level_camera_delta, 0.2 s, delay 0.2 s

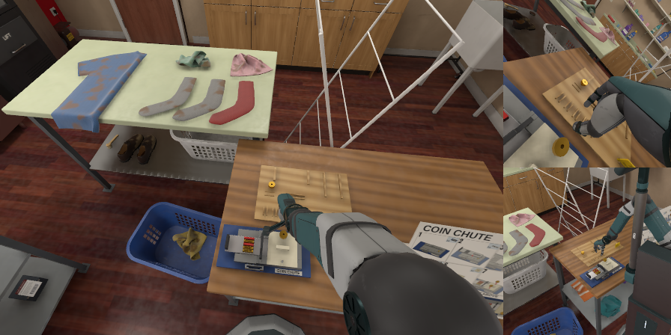R 104 721 307, 0 100 0, -3 0 100, 23, tips 15 21 124, 15 73 126, 6 43 74. Base. Head 85 55. Camera 826, 0 82 57, 100 0 0

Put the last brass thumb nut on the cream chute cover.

R488500597500498500501t500500500i500501500m500500500 B500500500 E500500
